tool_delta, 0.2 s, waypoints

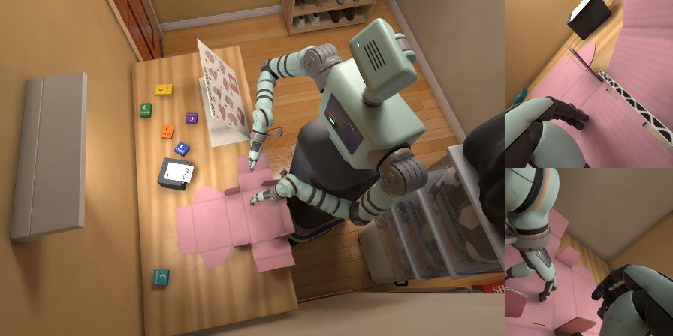R -16 1149 482, -8 97 -23, -34 -24 -91, 28, tips 13 11 90, 13 68 91, 5 36 62. L 19 1287 370, -3 100 -1, 98 3 20, 81, tips 15 9 102, 17 -89 104, 4 -87 105. Base. Camera 1300, -2 93 38, 100 2 0

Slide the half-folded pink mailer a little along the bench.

R499501501500500500499t500500500i500500500m500500500 L501502510496500501486t501497501i500500501m501512502 B500500500
